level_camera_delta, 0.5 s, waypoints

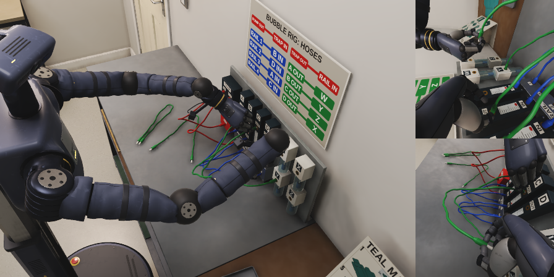R 143 938 761, -13 95 -27, -9 26 96, 0, tips 18 35 106, 19 55 108, 7 45 63, -10 43 56, -22 42 51. L 147 903 961, 66 68 31, -43 0 90, 11, tips 15 -29 124, 15 -65 125, 6 -44 71, -10 -41 63, -21 -38 57. Base. Camera 1157, 0 71 71, 100 0 0

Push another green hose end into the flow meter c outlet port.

R501501500500500499501t501515492i504485489m500500500r500501500l500500500 L501509500500500500494t500494499i501505499m500500503r500500503l500499503 B500500500
